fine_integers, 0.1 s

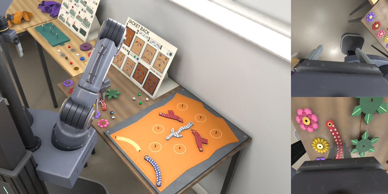R 389 -133 13, 0 0 -100, 82 -57 0, 20. L 340 301 259, 0 0 -100, 0 -100 0, 110. Base. Camera -644 -695 1086, 71 21 -68, 29 -96 0
38947,-13340,1329,-27799,-14578,-67,2008,33958,30056,25900,-31410,-1,31,11000,0,0,0

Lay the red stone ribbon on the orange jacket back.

38920,-13365,1401,-27804,-14569,-65,0,33975,30055,25894,-31406,-1,16,11000,4,-17,2
